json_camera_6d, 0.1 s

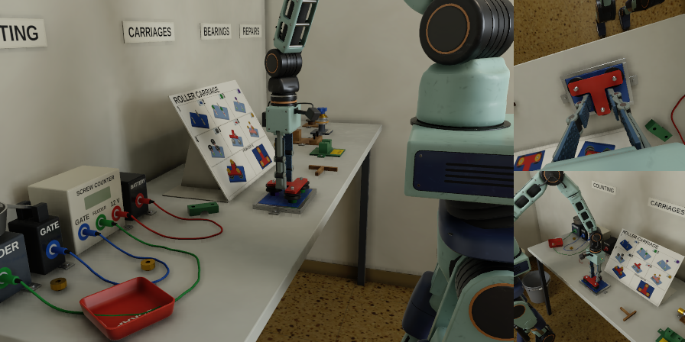R 68 17 1181, 2 96 27, -36 26 -90, 39. Base. Camera 1206, -3 -96 -28
{"arm": {"position": [0.068, 0.017, 1.181], "rotation": [0.934, 0.076, -0.349, -0.356, 0.265, -0.896], "gripper": 0.039}, "base": [0.000, 0.000, 0.000]}

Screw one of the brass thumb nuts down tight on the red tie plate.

{"arm": {"position": [0.068, 0.013, 1.180], "rotation": [0.934, 0.076, -0.349, -0.356, 0.265, -0.896], "gripper": 0.039}, "base": [0.000, 0.000, 0.000]}
